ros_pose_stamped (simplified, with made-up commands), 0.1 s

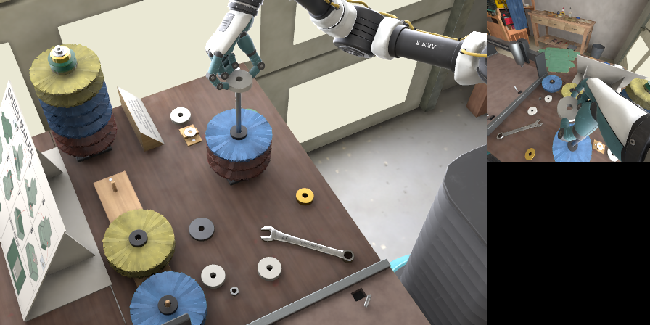R 502 -402 353, -5 49 -87, 99 15 2, 30, tips 16 16 109, 16 77 109, 6 45 63, -10 42 56, -22 42 51. Base. Camera 853 365 1242, -25 -54 -81, -90 43 0
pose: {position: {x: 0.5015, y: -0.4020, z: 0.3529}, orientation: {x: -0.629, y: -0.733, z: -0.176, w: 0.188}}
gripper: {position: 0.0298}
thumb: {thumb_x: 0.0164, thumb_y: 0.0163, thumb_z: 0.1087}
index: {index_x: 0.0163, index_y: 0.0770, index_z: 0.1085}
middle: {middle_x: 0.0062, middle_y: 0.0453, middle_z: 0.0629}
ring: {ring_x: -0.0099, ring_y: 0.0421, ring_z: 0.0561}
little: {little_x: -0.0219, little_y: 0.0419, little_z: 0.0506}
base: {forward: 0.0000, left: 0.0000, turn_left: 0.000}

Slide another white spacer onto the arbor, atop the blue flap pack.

pose: {position: {x: 0.4830, y: -0.4420, z: 0.3630}, orientation: {x: -0.613, y: -0.747, z: -0.172, w: 0.192}}
gripper: {position: 0.0145}
thumb: {thumb_x: 0.0168, thumb_y: 0.0272, thumb_z: 0.1070}
index: {index_x: 0.0173, index_y: 0.0675, index_z: 0.1060}
middle: {middle_x: 0.0063, middle_y: 0.0445, middle_z: 0.0637}
ring: {ring_x: -0.0104, ring_y: 0.0416, ring_z: 0.0569}
little: {little_x: -0.0215, little_y: 0.0419, little_z: 0.0504}
base: {forward: 0.0000, left: -0.0002, turn_left: 0.000}
